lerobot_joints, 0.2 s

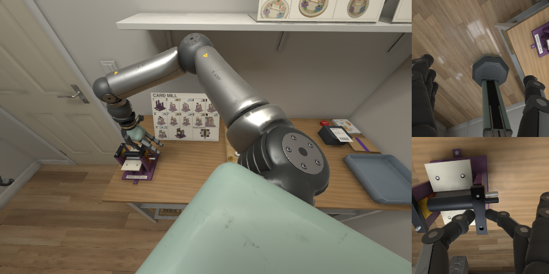R joints 107 32 -118 91 -70 13 -66, 585 -205 179, 2 1 -100, -83 -56 -2, 13, tips 0 -17 145, 23 89 140, 0 14 146, -23 87 141. L joints 133 21 -130 84 -73 42 -125, 594 192 373, 0 0 -100, 0 -100 0, 126, tips 0 76 145, 23 -74 147, 0 -74 147, -23 -74 147. Torso joints 818. Base. Head -54 48. Camera 103 -64 702, 39 -54 -75, -81 -59 0
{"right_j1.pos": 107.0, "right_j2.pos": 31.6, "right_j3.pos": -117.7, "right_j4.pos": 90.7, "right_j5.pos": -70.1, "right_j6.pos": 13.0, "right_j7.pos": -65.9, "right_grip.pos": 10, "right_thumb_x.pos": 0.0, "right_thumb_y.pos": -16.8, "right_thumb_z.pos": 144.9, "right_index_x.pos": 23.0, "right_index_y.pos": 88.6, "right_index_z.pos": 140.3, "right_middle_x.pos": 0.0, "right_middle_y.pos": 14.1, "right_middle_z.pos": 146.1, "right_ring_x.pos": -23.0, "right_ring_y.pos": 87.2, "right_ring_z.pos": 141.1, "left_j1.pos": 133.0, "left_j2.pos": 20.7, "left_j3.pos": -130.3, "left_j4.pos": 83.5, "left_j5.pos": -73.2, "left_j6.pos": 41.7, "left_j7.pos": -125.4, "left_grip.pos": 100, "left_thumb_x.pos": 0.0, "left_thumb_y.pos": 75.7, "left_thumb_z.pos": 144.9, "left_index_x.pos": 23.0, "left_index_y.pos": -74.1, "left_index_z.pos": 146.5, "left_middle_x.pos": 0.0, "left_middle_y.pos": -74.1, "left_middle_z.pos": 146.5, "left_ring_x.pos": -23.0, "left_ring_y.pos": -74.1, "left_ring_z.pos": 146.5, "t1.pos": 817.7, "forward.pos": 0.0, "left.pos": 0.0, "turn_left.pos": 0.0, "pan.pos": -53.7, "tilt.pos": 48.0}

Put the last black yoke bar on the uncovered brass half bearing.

{"right_j1.pos": 107.0, "right_j2.pos": 31.7, "right_j3.pos": -117.7, "right_j4.pos": 90.7, "right_j5.pos": -70.1, "right_j6.pos": 13.0, "right_j7.pos": -65.9, "right_grip.pos": 0, "right_thumb_x.pos": 0.0, "right_thumb_y.pos": -9.1, "right_thumb_z.pos": 142.3, "right_index_x.pos": 23.0, "right_index_y.pos": 89.3, "right_index_z.pos": 139.9, "right_middle_x.pos": 0.0, "right_middle_y.pos": 2.2, "right_middle_z.pos": 141.6, "right_ring_x.pos": -23.0, "right_ring_y.pos": 87.1, "right_ring_z.pos": 141.2, "left_j1.pos": 133.0, "left_j2.pos": 20.7, "left_j3.pos": -130.3, "left_j4.pos": 83.5, "left_j5.pos": -73.2, "left_j6.pos": 41.6, "left_j7.pos": -125.4, "left_grip.pos": 100, "left_thumb_x.pos": 0.0, "left_thumb_y.pos": 75.7, "left_thumb_z.pos": 144.9, "left_index_x.pos": 23.0, "left_index_y.pos": -74.1, "left_index_z.pos": 146.5, "left_middle_x.pos": 0.0, "left_middle_y.pos": -74.1, "left_middle_z.pos": 146.5, "left_ring_x.pos": -23.0, "left_ring_y.pos": -74.1, "left_ring_z.pos": 146.5, "t1.pos": 817.8, "forward.pos": -0.1, "left.pos": 0.0, "turn_left.pos": 0.0, "pan.pos": -53.7, "tilt.pos": 48.0}
